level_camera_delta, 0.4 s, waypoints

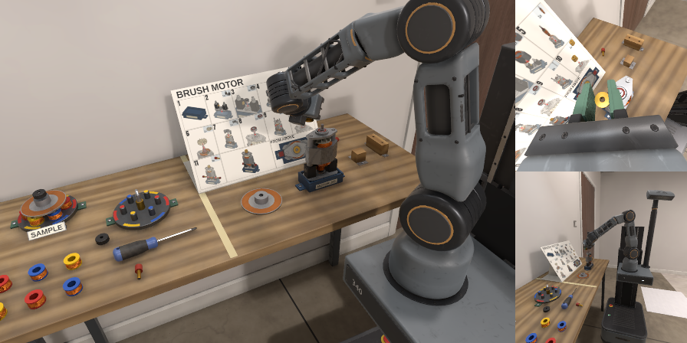R 111 408 884, 38 57 73, 89 0 -46, 23. Base. Camera 634, -3 56 83, 100 6 0

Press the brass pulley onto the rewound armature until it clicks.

R533511498500500499478 B500500500
